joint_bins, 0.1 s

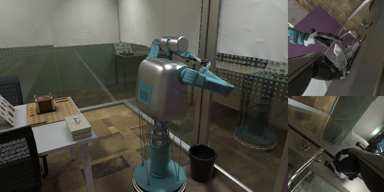R joints 75 18 -72 108 7 -49 -23, 590 73 1080, 98 6 -17, -6 100 0, 0, tips 33 78 94, 29 110 121, 6 40 64. L joints 143 43 -142 101 -128 -16 131, 635 141 1167, 94 -34 0, 30 86 42, 0, tips 11 -45 125, 21 -46 124, 4 -52 128. Torso joints 272. Base. Camera -865 -1213 1517, 48 81 -34, 86 -52 -2

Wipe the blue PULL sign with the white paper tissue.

128 128 128 128 128 128 128 0 128 128 128 128 128 128 128 128 128 128 128 128 128 128 128 128 0 128 128 128 128 128 128 128 128 128 128 128 128 128
